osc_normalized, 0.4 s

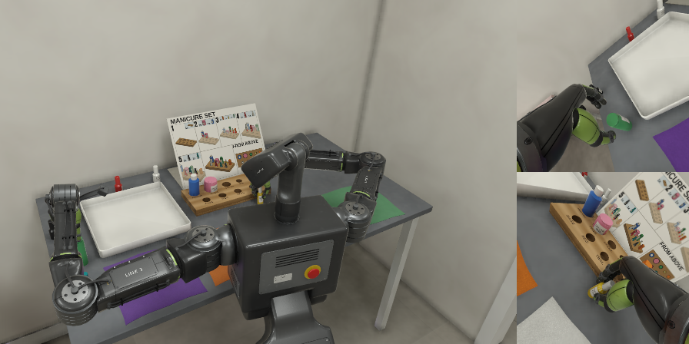R 501 -101 46, -2 0 -100, 81 59 -2, 17, tips 15 31 124, 24 62 125, 6 63 125, -10 40 61, -21 40 55. L 331 559 136, 0 0 -100, -96 -27 0, 56, tips 15 -11 125, 23 -82 126, 6 -82 126, -10 -41 66, -21 -39 60. Base. Camera -775 376 967, 81 -29 -51, -31 -95 5

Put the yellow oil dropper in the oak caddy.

[0.004, -0.001, 0.051, 0.000, 0.000, 0.000, 0.95, 0.000, 0.000, 0.000, 0.000, 0.000, 0.000, 0.000, 0.000, 0.000, 0.001, 0.002, -0.020, -0.004, 0.007, -0.015, 0.000, 0.000, 0.000, 0.000, 0.000, 0.000, -0.16, 0.000, 0.000, 0.000, 0.000, 0.000, 0.000, 0.000, 0.000, 0.000, 0.000, 0.000, 0.000, 0.000, 0.000, 0.000, 0.000, 0.000, 0.000]
